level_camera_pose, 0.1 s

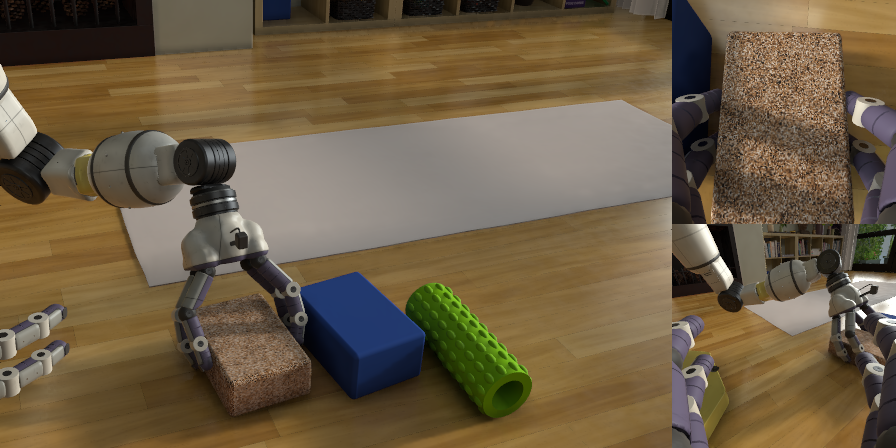R -465 670 882, 20 7 98, 98 3 -20, 202, tips 29 -117 235, 29 116 235, -29 116 235, -29 -116 235. L -115 876 1110, 27 82 -51, -89 0 -46, 143, tips 29 84 235, 29 -85 235, -29 -85 235, -29 84 235. Camera 924, 3 49 87, 100 -5 0
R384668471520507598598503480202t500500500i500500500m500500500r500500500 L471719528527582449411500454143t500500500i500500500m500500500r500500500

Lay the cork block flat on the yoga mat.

L471717528527582449411500454129t500475500i500541498m500542498r500457497
